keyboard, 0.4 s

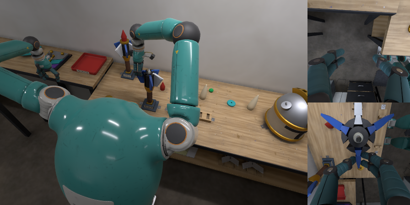R -76 674 781, -1 100 -2, -22 -3 -98, 8, tips 0 -14 146, 12 12 147, -12 11 147. L -607 751 815, 0 100 1, 96 0 -28, 68, tips 0 43 146, 12 -42 147, -12 -42 147. Base. Camera 948, 0 77 64, 100 0 0

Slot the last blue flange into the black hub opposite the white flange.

R> f6 z4 thumb 0 -5 1 index 0 4 1 middle 0 4 1 L> x1
